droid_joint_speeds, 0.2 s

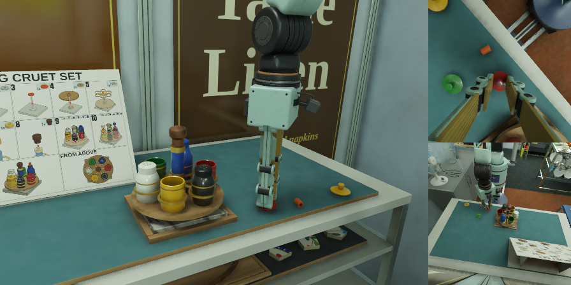R joints -2 38 117 0 25 -37, 701 28 47, 0 0 -100, -64 77 0, 30. Torso joints 161. Camera 174 451 381, 83 -45 -32, -47 -88 3

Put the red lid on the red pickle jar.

[0.00, 0.00, 0.00, 0.00, 0.01, 0.00, 0.94, 0.000]
